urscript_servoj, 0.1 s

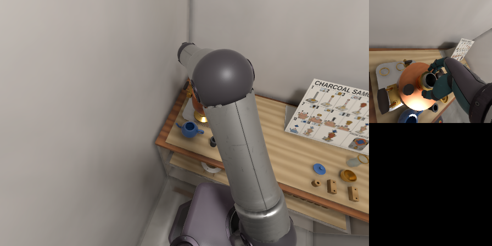R joints -50 45 -18 77 -28 59 100, 570 269 265, 0 -1 -100, 67 -74 0, 58, tips 14 9 124, 24 83 125, 5 82 126, -10 42 56, -22 41 52. Torso joints 747. Base. Camera 6 181 857, 48 18 -86, 35 -94 0
servoj([-0.8800, 0.7876, -0.3210, 1.3506, -0.4943, 1.0305, 1.7440])
rq_move(100)
set_thumb([0.014, 0.009, 0.124])
set_index([0.024, 0.083, 0.125])
set_middle([0.005, 0.082, 0.126])
set_ring([-0.010, 0.042, 0.056])
set_little([-0.022, 0.041, 0.052])
set_torso([0.747])
set_base([0.000, 0.000, 0.0000])

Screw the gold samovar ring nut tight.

servoj([-0.7924, 0.6443, -0.2410, 1.5882, -0.6466, 0.6003, 1.3809])
rq_move(77)
set_thumb([0.015, 0.005, 0.124])
set_index([0.024, 0.087, 0.126])
set_middle([0.006, 0.087, 0.126])
set_ring([-0.010, 0.041, 0.060])
set_little([-0.022, 0.041, 0.055])
set_base([0.000, 0.000, 0.0001])
